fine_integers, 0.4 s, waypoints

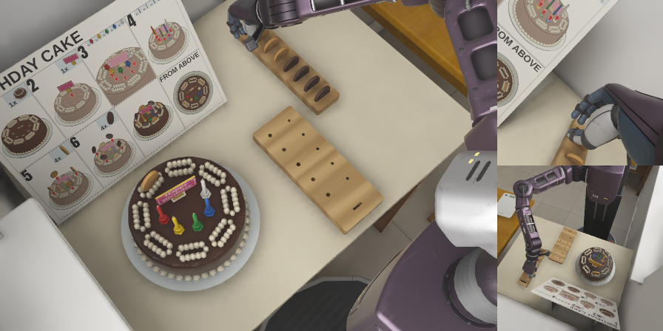R 611 -247 116, 2 -2 -100, 100 -6 2, 13, tips 13 26 104, 20 53 105, 6 52 105, -8 33 55, -18 33 50. Base. Camera 140 213 991, 28 -28 -92, -72 -70 -1
61059,-24731,11604,22722,21340,-12,1322,1276,2638,10416,2013,5257,10538,588,5182,10466,-804,3349,5541,-1781,3318,5025,0,0,0

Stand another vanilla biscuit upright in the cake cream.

63226,-32066,8781,22982,21146,121,1358,1273,2602,10418,2021,5194,10545,586,5189,10464,-806,3342,5536,-1757,3279,4984,-6,18,1
